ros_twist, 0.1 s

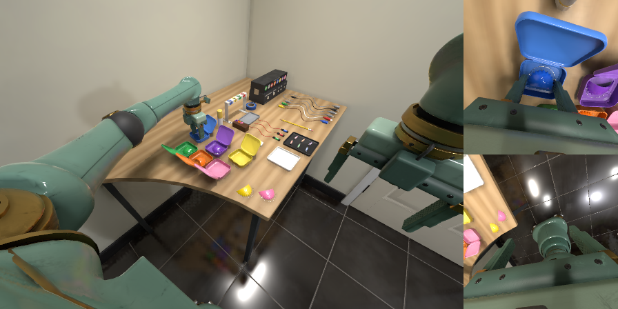R 429 -76 237, 0 0 -100, -28 -96 0, 110. L 617 482 20, 0 -1 -100, -29 -96 1, 54. Camera 188 42 478, 61 37 -70, 52 -86 0

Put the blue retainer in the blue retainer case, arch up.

right_twist: {linear: {x: 0.000, y: 0.000, z: 0.000}, angular: {x: 0.00, y: 0.00, z: 0.00}}
right_gripper: {position: 0.110}
left_twist: {linear: {x: -0.001, y: 0.001, z: -0.005}, angular: {x: -0.01, y: 0.03, z: 0.00}}
left_gripper: {position: 0.069}
